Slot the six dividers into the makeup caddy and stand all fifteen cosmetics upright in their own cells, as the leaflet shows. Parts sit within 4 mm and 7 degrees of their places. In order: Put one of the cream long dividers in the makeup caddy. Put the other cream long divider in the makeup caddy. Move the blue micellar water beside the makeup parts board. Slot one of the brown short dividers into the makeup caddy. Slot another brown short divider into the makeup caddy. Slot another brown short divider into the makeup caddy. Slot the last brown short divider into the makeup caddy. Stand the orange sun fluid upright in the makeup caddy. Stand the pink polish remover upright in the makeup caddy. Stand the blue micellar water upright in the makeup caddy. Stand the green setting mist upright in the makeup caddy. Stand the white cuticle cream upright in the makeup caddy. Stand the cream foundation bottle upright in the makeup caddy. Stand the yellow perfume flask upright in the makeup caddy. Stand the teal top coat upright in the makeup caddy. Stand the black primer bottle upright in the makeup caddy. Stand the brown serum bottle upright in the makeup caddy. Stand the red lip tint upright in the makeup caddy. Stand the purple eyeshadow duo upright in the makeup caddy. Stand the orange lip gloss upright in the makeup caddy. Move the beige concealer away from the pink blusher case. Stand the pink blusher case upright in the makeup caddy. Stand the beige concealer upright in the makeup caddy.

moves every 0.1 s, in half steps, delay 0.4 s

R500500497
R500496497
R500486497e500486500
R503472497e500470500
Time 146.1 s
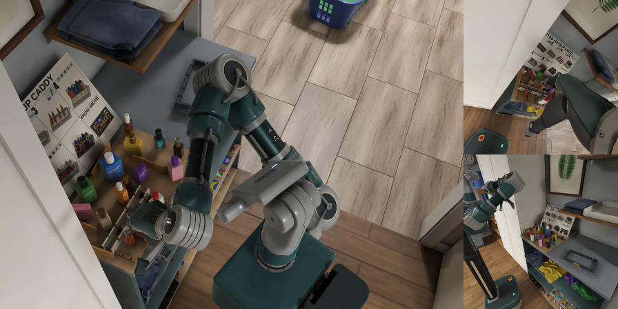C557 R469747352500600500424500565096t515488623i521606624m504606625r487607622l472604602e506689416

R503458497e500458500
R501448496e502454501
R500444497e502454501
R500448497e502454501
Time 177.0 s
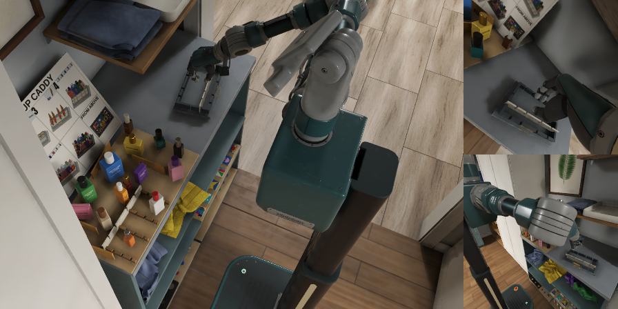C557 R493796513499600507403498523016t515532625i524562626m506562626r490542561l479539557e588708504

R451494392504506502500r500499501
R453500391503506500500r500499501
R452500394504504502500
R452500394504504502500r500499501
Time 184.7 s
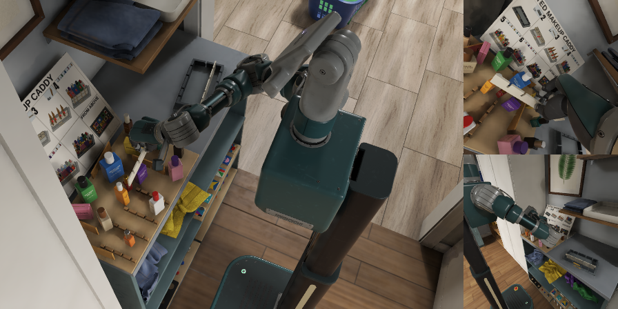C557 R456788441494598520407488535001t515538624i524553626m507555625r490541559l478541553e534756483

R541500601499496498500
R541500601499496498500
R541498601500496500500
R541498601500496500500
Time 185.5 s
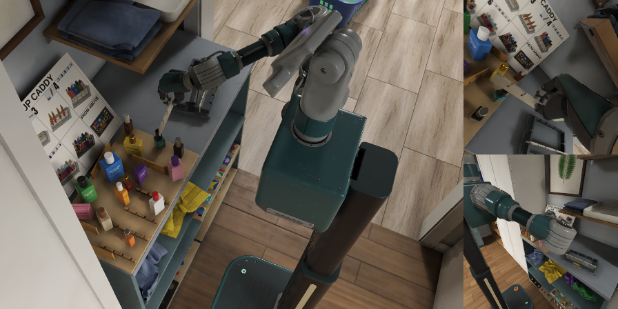C557 R473788485495598518405490530001t515539624i525554626m507555625r490542559l478541553e571729503

R540518599500496500500
R538532593500496500500
R536550587499496498500
R531564569
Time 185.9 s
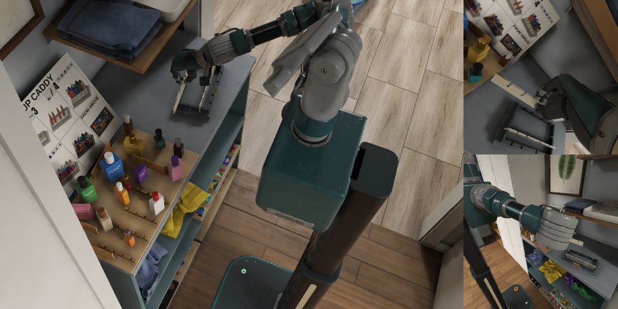C557 R481788506496599516404492527001t515539624i525554626m507555625r490542559l478541553e582715505

R521570546
R513566525t502506498
R506552508
R503532500
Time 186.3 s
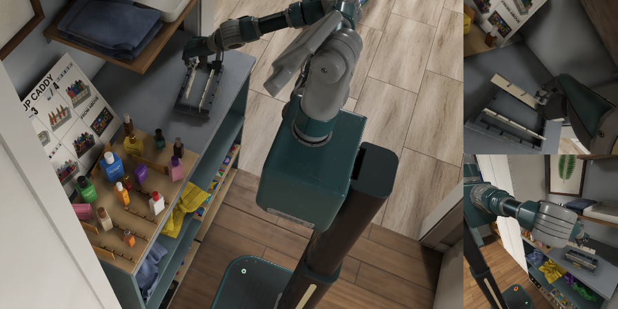C557 R489797526496599515403493524001t515539624i525554626m507555625r490542559l478541553e586710504

hold
R502502496
hold
hold
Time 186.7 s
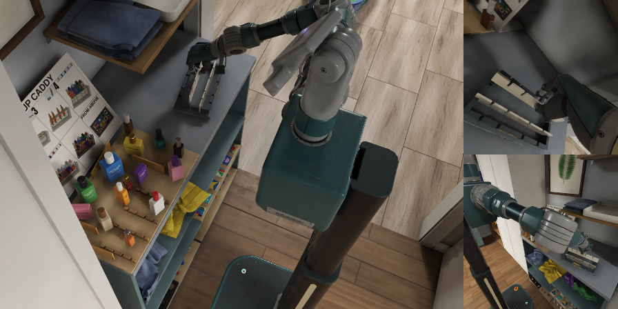C557 R491810532496599515403493524000t516539624i525554626m507555625r490542559l478541553e583718504

hold
R501498494
R503498493500498500500
R503498493
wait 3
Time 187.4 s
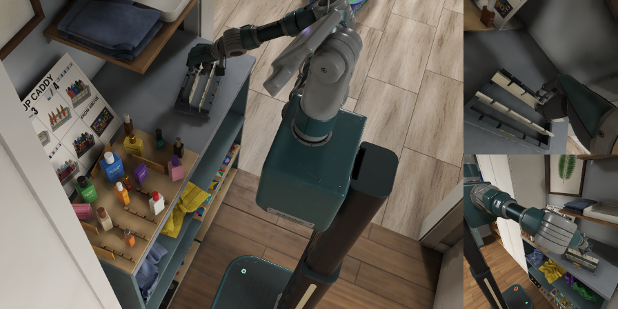C557 R491810532496599515403493524000t516539624i525554626m507555625r490542559l478541553e583718504

hold
hold
R505502494505504504500
R507506493507504507500
R506504491505502506500
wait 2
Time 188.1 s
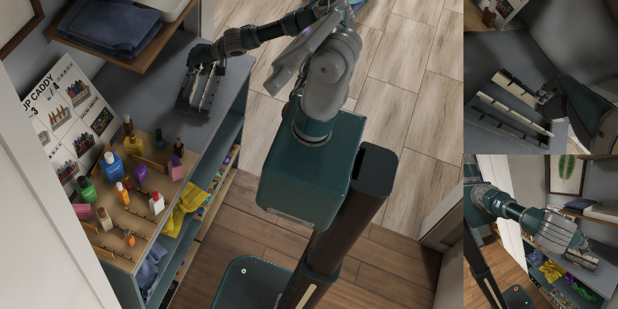C557 R491810532496599515403493523000t516539624i525554626m507555625r490542559l478541553e583718504

hold
hold
hold
hold
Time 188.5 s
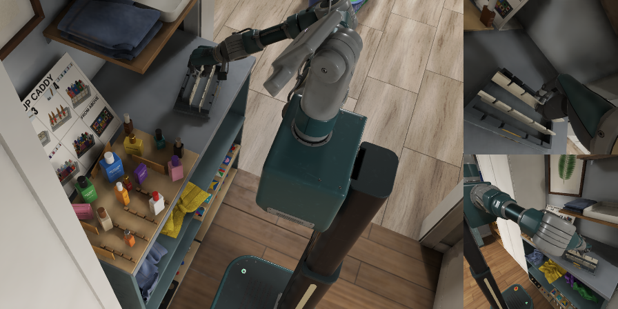C557 R492811531493598518404488525000t516539624i525554626m507555625r490542559l478541553e584718503

R503498498
R502500499502500499500t500505499m499497498
R502504499
R502508496
R502510496
R502512496
R502512496
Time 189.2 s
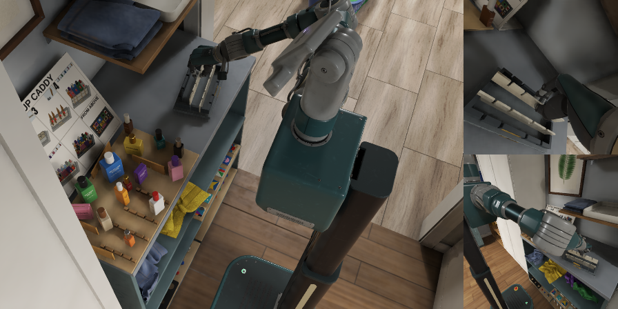C557 R492811531493598518404489525001t516539624i525554626m506555625r490542559l478541553e584719503

R502512496
R502516496
R502520496
R500516497
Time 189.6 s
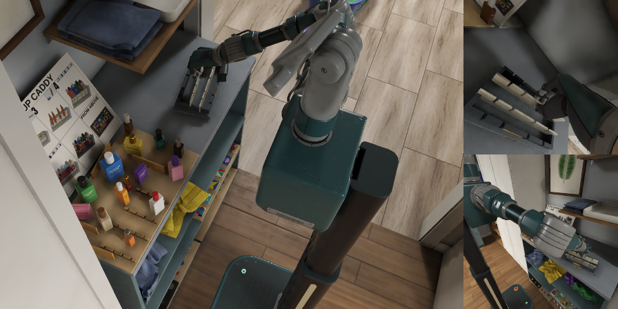C557 R492814531493598518404489525001t515539624i525554626m506554625r490542559l478541553e584721503

R500508497
R502502496
hold
hold
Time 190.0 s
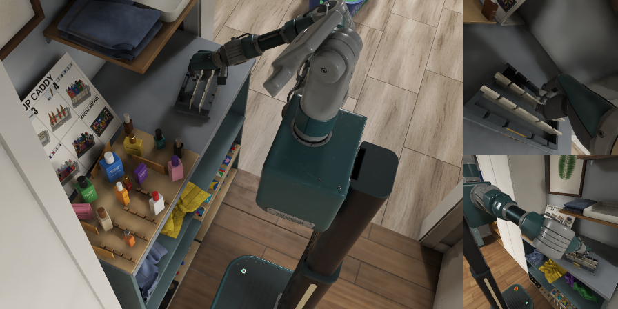C557 R492817531493598518404489525001t515539624i525554626m506554625r490542559l478541553e583723503

hold
hold
Rm500498500
R502498496t500502500i500499500m500499500
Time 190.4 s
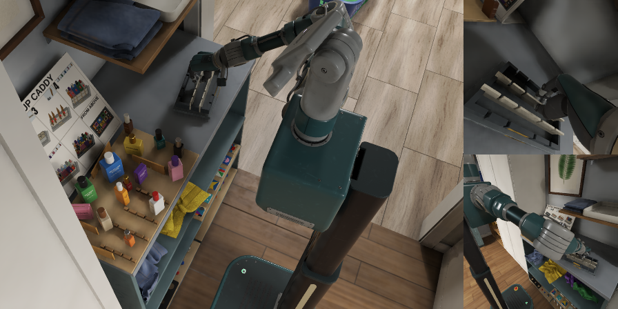C557 R492818531493598518404489525001t515539624i525554626m506555625r490542559l478541553e583724503

Rt500499500i500501500m500501500
R502494496t500498500i500501500
R502486496t500498500i500502500m500502500
R500478497t500497500i500503500m500503500
R502474496i500504500r500500501l500500501
R502474496i499504500r500499503l500499502
Ri499502500r500498503l500499504
Rr500498503l501499504
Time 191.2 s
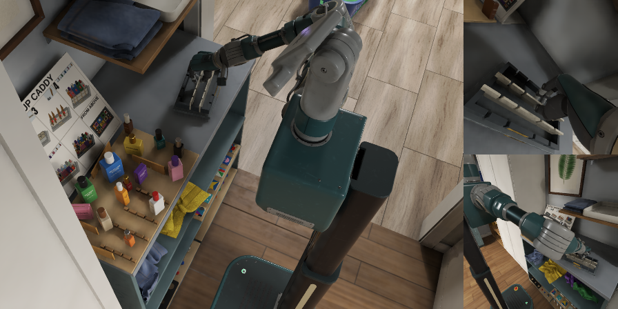C557 R492816531493598518404489525005t515537624i525556626m506556625r490542559l478541553e583722503

R502498496r500499503l501499504
Rl501500502
R502494496t500498500i500502499m500503500r500500502
R501480494t500492500i500507499m500508500l500500501
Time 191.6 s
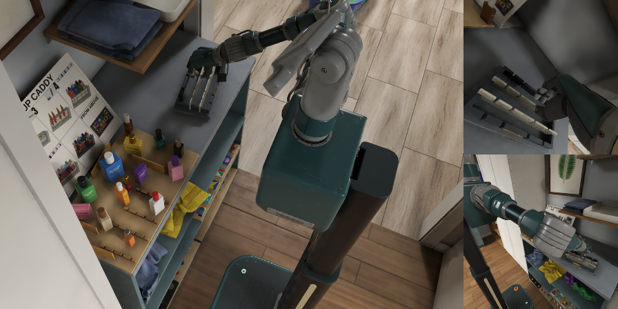C557 R492813531493598519404489525010t515535624i524560626m506559625r490541561l478540556e584720503

R500460490500498500500t500487500i500513500m500513500r500501502
R498438480502494499500t500483500i500517500m500517500
R493424463502492499500t500482500i500518500m500518500
R485422439503486498500t500482500i500517500m500517500
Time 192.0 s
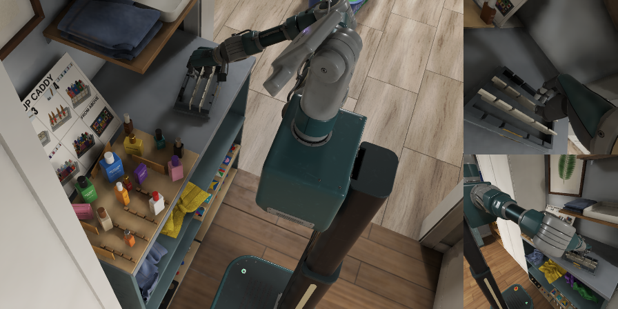C557 R492812531493598518404489525010t515534624i524560626m506559625r490540564l479539559e584720503

R479430416505480496500
R474448400506476495500
R471462395506476495500
R466476391505474496500
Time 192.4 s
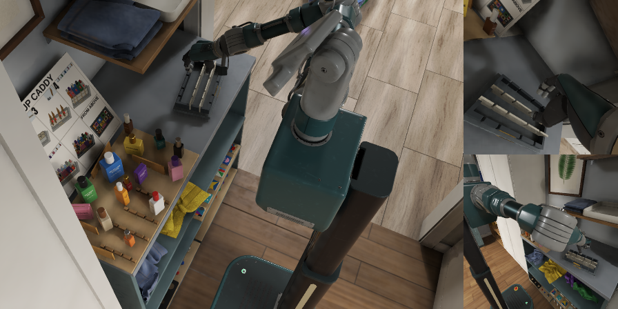C557 R491801528493598519403489522045t515518625i524577625m506577625r490540566l478539560e586712504

R461484392506472498500
R456492391508472497500e462546505
R452498394508472497500
R445498397508470497500
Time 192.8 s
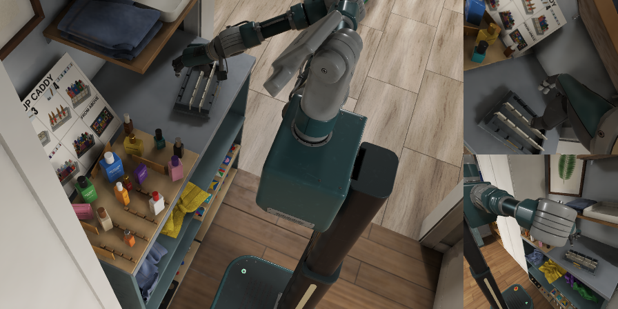C557 R485790509493597522401491506068t515505625i524588625m506588625r490540566l478539560e587709504

R443500401509470499500
R438498404507472500500
R433500408507472500500
R427500412507472500500
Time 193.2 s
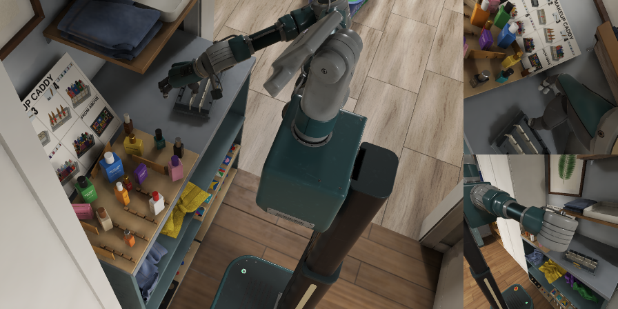C557 R476788488490596525401494486069t515505625i524588625m506588625r490540566l478539560e579719505

R422500416508472501500
R418498418508472501500
R418502421508472501500
R416508425508472501500
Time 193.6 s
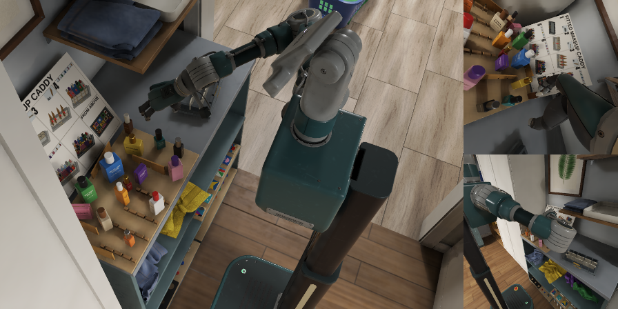C557 R463788468486595528406496465069t515505625i524588625m506588625r490540566l478539560e564733503

R418518431507474503500
R431534442505478504500
R448548456504484502500
R471550474e474514477
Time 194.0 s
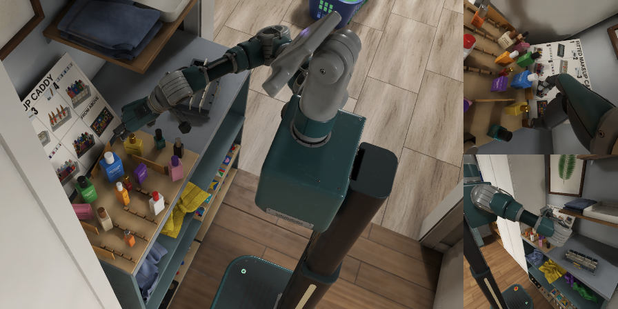C557 R443788450479593530417500444069t515505625i524588625m506588625r490540566l478539560e538744494

R489540488501496502500
R499522496
R503508498
hold
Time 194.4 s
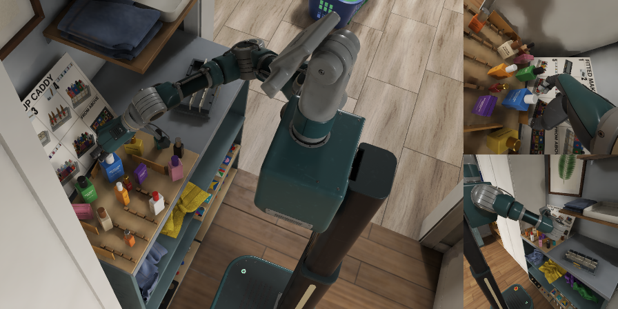C557 R430795439474592531425501434069t515505625i524588625m506588625r490540566l478539560e528747487

hold
R500500497
hold
hold
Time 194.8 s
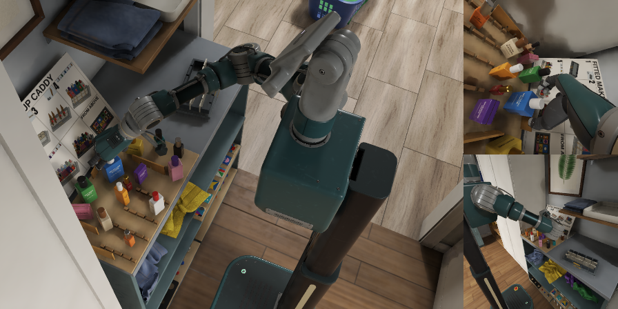C557 R429801438473591531426501432069t515505625i524588625m506588625r490540566l478539560e526749486

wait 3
R503508498
R504520499
R503532498
R502536499
R500528497
R500514497
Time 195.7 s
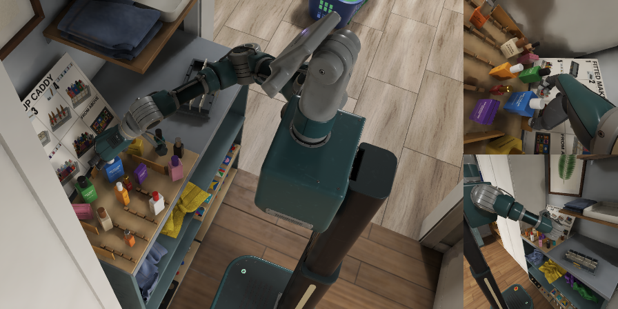C557 R429802438473591531426501432069t515505625i524588625m506588625r490540566l478539560e527750485

hold
R503502498
hold
hold
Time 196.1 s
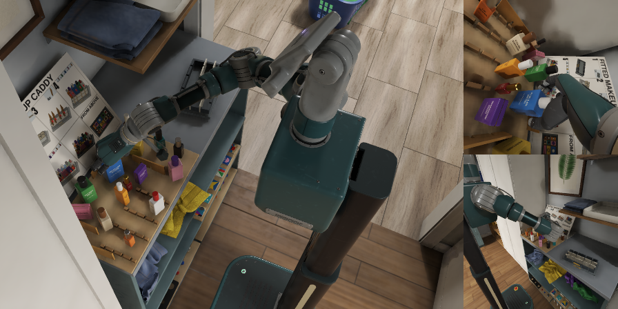C557 R429808439473591531426501432069t515505625i524588625m506588625r490540566l478539560e527752484

Rt500504500i500495500m500495500
hold
Rt500504500m500495500
Rt500504500i500495500m500495500
Rt500504500i500495500m500495500
Rt500504500i500495500m501500500
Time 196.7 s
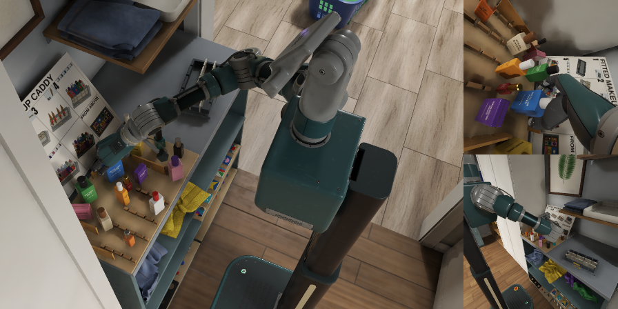C557 R429808439473591531426501432065t515507625i524586625m506586625r490540566l478539560e527752484

R502502499500500500500t500504500i500501500m500501500
Rt500504500
Rt500501500i500498500m500498500
Rt500506499i499495499m500495499r500500499l500500499
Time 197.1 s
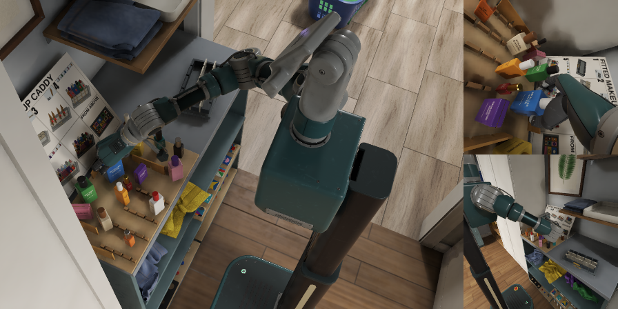C557 R429808438473591530426501432055t515511625i524581626m506581625r490540566l478539560e527752484

R500502497t501512499i499492500m500493499r500500497l501500497
Rt501514498i499492499m500493498
Rt501515498i500492499m500493499r500500497
R502498499m500493499r500500497l501501497
R502494499t501515498
R500486497r500500497
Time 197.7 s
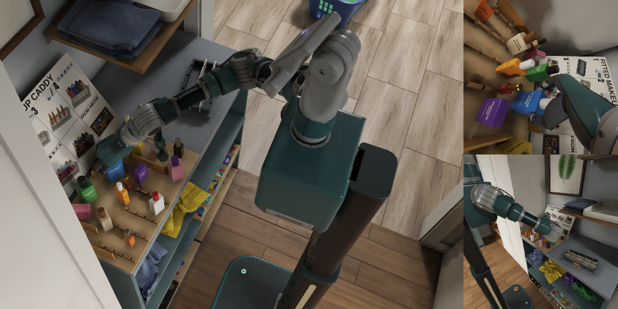C557 R429808438473591530426501432052t515514624i524580625m506580625r490541564l479539558e527752484

R500480497r500500497l500500498
R502476496
R502478496r500501497l500500498
hold
hold
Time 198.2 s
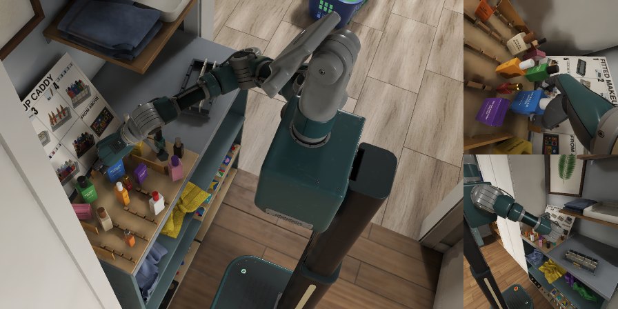C557 R429808439473591530426501432051t515514624i524580625m506580625r490540561l479540555e527752484

Rr499501499l500501499
hold
hold
R503482498r500501499l500501499
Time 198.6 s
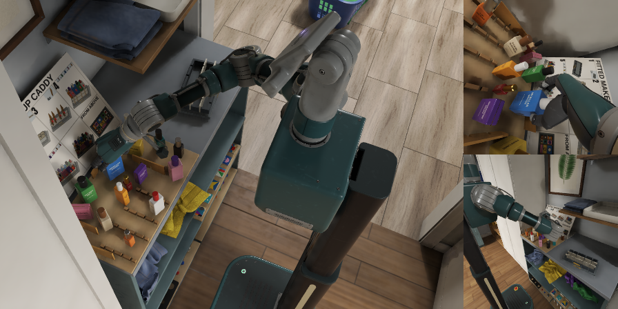C557 R429804438473591530426501432051t515514624i524580625m506580625r490541557l479540553e527750485

R505462496
R512440499
R522426499500504500500
R541414502501508502500
R561416503500512500500
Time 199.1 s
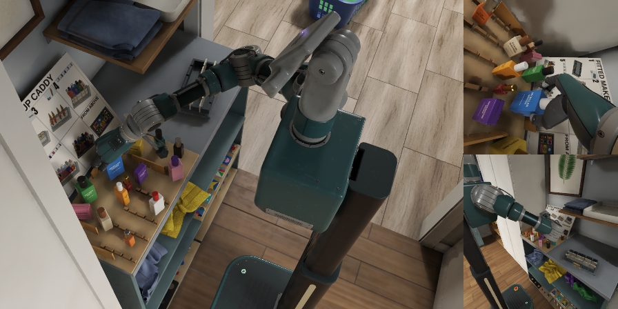C557 R429802439473591530426501432051t515514624i524580625m506580625r490542556l478541551e527749486

R580430508500516500500
R592446515500520500500
R600464526502524499500
R600476536502524499500
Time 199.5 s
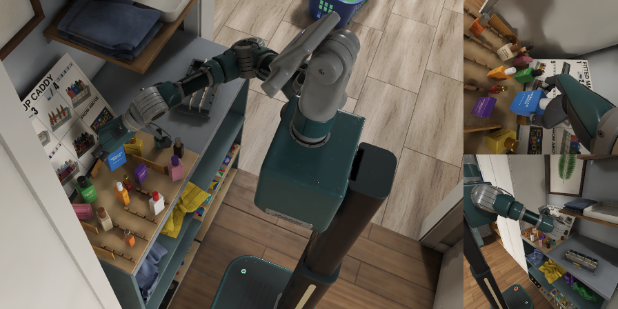C557 R435787439474591532424500435051t515514624i524580625m506580625r490542556l478542551e531744491

R594490548502526499500e589464534
R588500560502526499500
R577512572502526499500
R568524579503524500500
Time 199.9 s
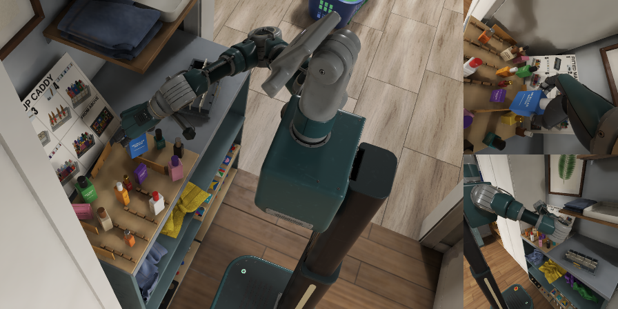C557 R452777443477591534416500445051t515514624i524580625m506580625r490542556l478542551e541741496

R554540582503522500500
R545554579502520499500
R534572567502516499500
R526584553500512500500
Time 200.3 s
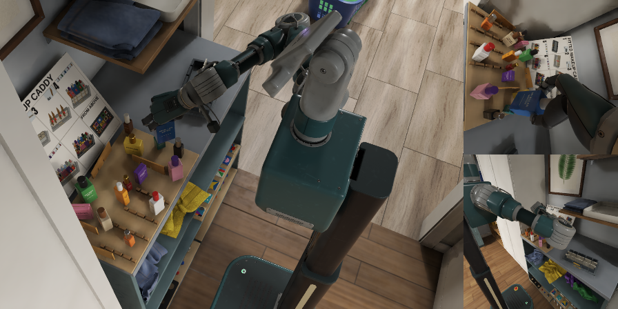C557 R470776456484591539408500461051t515514624i524580625m506580625r490542556l478542551e561733502

R519588536500508500500
R512582521500506500500
R505564506
R503544500
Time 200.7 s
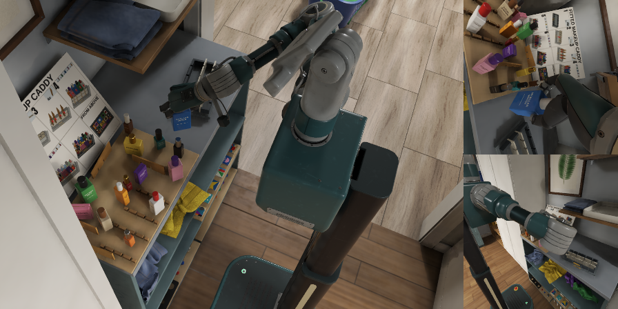C557 R480788473490590542403500475051t515514624i524580625m506580625r490542556l478542551e575726504

R500526497
R502516499
R500508497
R502506496
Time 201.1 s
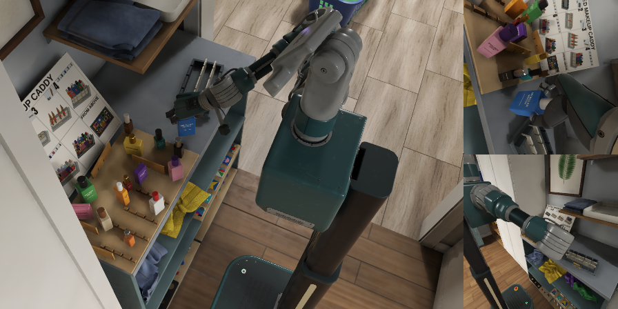C557 R483805479492591542402500479051t515514624i524580625m506580625r490542556l478542551e577730502

R502504496
R500504497
hold
hold
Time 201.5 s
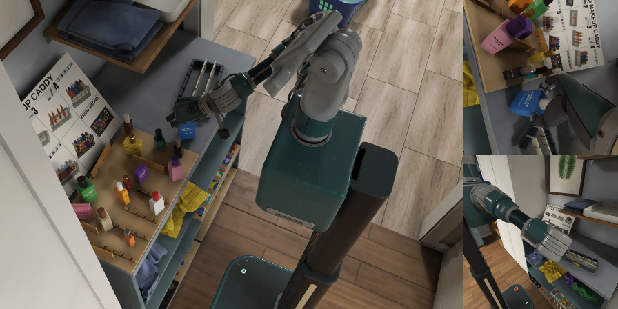C557 R483809479491590542402500479051t515514624i524580625m506580625r490542556l478542551e577733501

Rt501511499i499494500m500494499
R500498497t500504500i500498500m500498500
Rt500499500i500501500m500501500
R500494497t500499500i500501500
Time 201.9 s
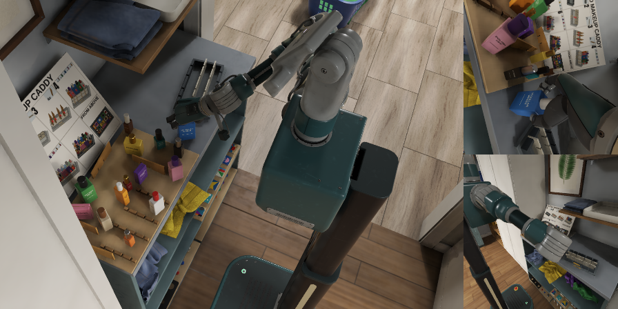C557 R483810479491590542402500479052t515514624i524580625m506580625r490542556l478542551e576733501

R502480496t500498500i500502500m500502500
R500462490500498500500t500498500i500503500m500503500
R498444474497494500500t500496500i500504500m500504500
R495436456494490499500r500499501l500499501
R491440433492484499500t500498500r500497503e486484508
R487454411489480495500r500498506l501498505
R483468399486476495500l501499503
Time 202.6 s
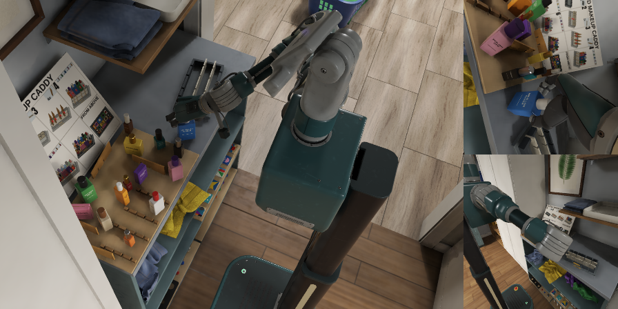C557 R482806478491591542402500479056t515511624i524582625m507582625r490542556l478542551e577731502

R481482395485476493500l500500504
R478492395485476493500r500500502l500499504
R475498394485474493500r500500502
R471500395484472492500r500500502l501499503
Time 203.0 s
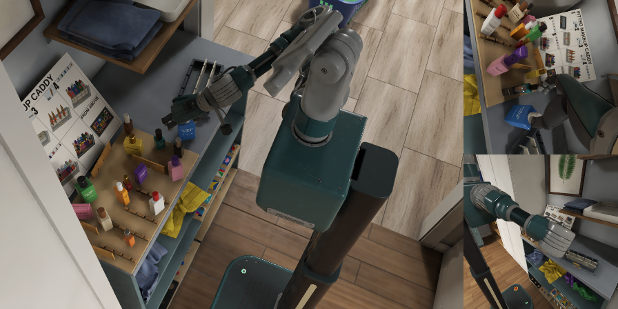C557 R481795465488593535405500469062t515508624i524585625m507585625r490540559l478540553e574729503

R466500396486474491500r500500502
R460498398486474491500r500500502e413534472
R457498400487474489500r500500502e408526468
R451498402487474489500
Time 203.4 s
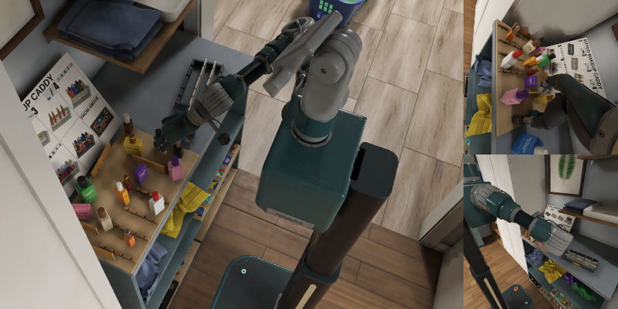C557 R476793443488596523412500452062t515508624i524585625m507585625r490540563l478539558e562739500

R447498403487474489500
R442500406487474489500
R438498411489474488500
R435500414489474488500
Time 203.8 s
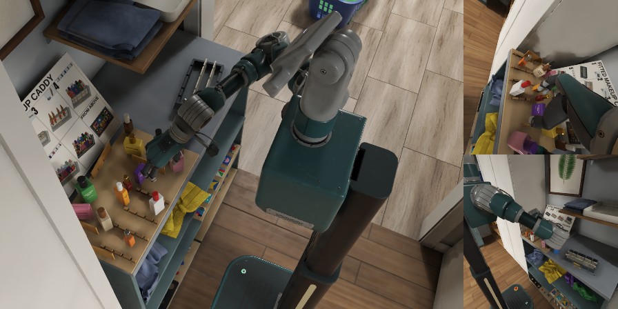C557 R468793422492599512423501436062t515508624i524585625m507585625r490540565l479539559e544747494

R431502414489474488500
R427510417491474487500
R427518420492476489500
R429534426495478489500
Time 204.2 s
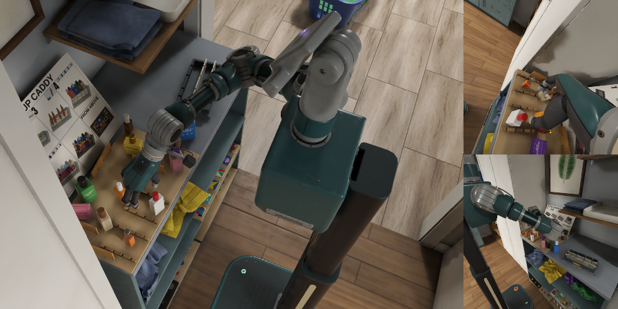C557 R454793400500600501439501421062t515508624i524585625m507585625r490540566l479539559e518750479

R435550434495480489500
R451562449494484492500
R468566466496490495500
R485558483
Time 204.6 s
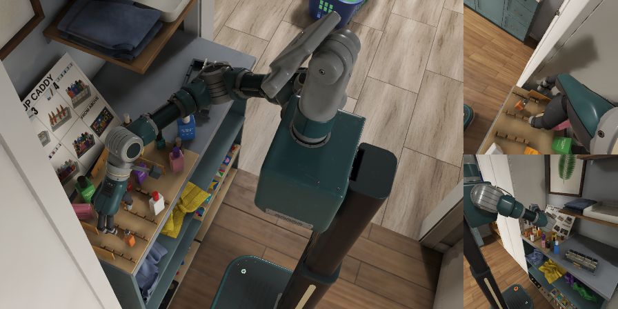C557 R441795385509600496452501412062t515508624i524585625m507585625r490540566l479539559e505750465

R495542494
R500526493501500502500
Rm499503500
Rm499504500
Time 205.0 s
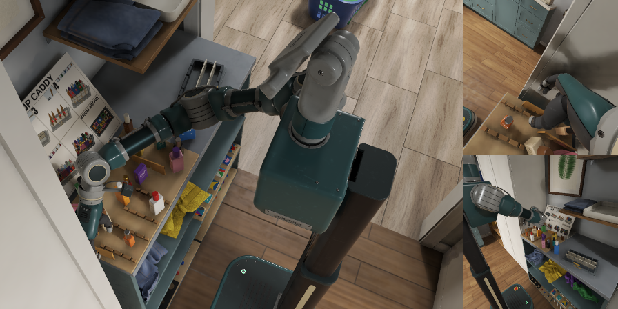C557 R430807374517598494464501407062t515508624i524585625m507584625r490540566l479539559e495751446

hold
Rm499506499
hold
hold
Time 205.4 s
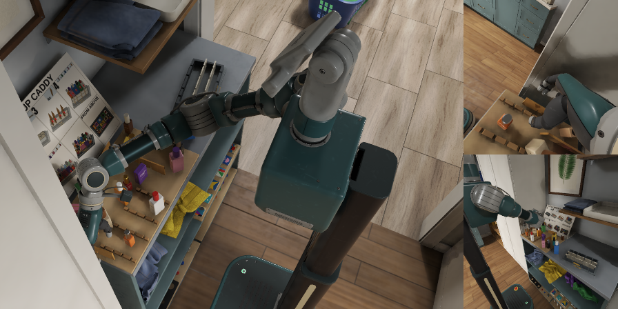C557 R430813374516598493464500407061t515508624i524585625m507582626r490540566l479539559e496753443

Rm499507499
hold
R500500493m499508500
Rm499508500
Rt500503500i499497500m500501500
Rt500508500i499491500m500492500
R500502493t500512500i500488500m500488500
R501504494t500511500i500488500m500488500
R503504498t500510500i500488500m500488500
R503502500t500510500i500489500m500493500
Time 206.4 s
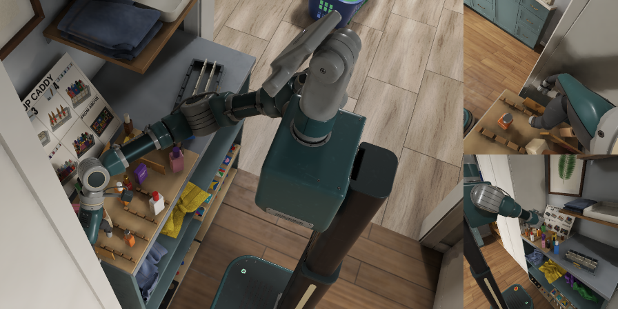C557 R430813374516598493464499407061t515508624i524585625m506584625r490540566l479539559e496753443

R503502500t500510500i500495500m500495500
R503506498502498499500t500504500i500496500m500496500e492492496
R504512495t500504500i500498500e491490494
R502518496t501508498i499494499m500495499r500500499e491492491
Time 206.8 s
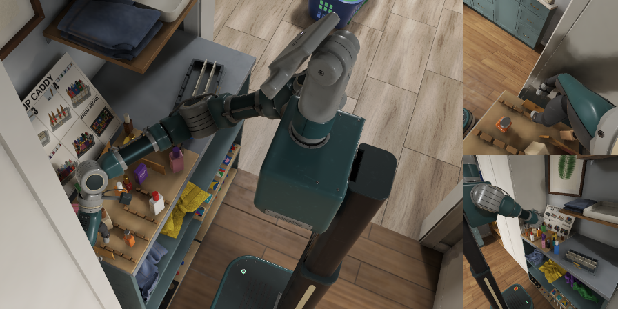C557 R429814373516598494464500407034t515521625i524570625m507569625r490540566l479539559e496753442

R502522499t500502500i500499500m500499500r500501500e494496492
R502514499r500500501e497500492
Rr500500501
R503500498m500501500
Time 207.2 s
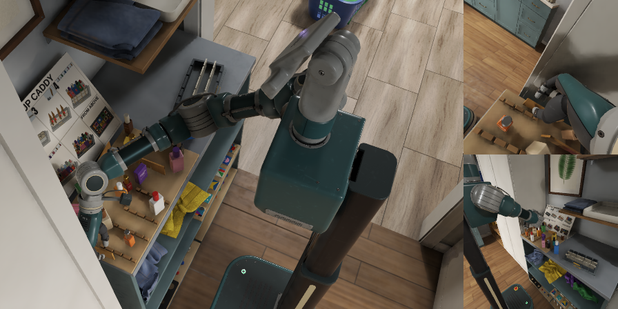C557 R430816373517598495465501406019t515529625i524563625m506563625r490540566l479539559e495752441

R503500498
hold
hold
hold
